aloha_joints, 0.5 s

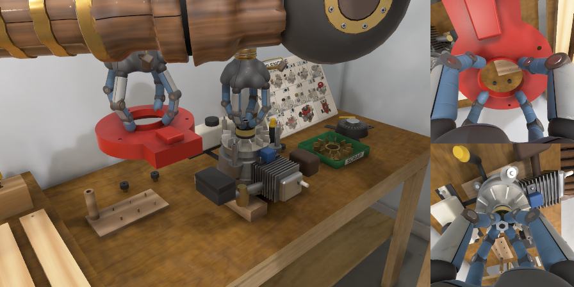R joints 23 100 -110 106 94 -68 -44, 616 -5 969, 0 0 -100, -56 83 0, 18, tips 0 -19 177, 19 -1 177, -1 18 177, -19 1 177. L joints 63 88 -87 122 89 -93 8, 577 294 1071, 0 0 -100, -64 77 0, 91, tips 0 54 178, 56 0 178, 0 -57 178, -55 0 178. Torso joints 367. Base. Camera -173 508 1373, 79 -41 -45, -48 -88 -4
[1.104, 1.539, -1.521, 2.126, 1.562, -1.627, 0.139, 0.47, 0.000, 0.054, 0.178, 0.056, 0.000, 0.178, 0.000, -0.057, 0.178, -0.055, 0.000, 0.178, 0.398, 1.743, -1.926, 1.845, 1.643, -1.184, -0.764, 0.09, 0.000, -0.019, 0.177, 0.019, -0.001, 0.177, -0.001, 0.018, 0.177, -0.019, 0.001, 0.177, 0.367, 0.000, 0.000, 0.000]

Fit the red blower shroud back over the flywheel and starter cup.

[1.104, 1.539, -1.523, 2.126, 1.562, -1.627, 0.140, 0.39, 0.000, 0.032, 0.171, 0.017, -0.004, 0.162, 0.000, -0.017, 0.162, -0.019, -0.006, 0.165, 0.390, 1.765, -1.947, 1.845, 1.663, -1.161, 0.179, 0.02, 0.000, 0.004, 0.162, -0.013, 0.000, 0.154, 0.000, -0.013, 0.154, 0.014, -0.003, 0.153, 0.369, 0.000, 0.000, 0.000]
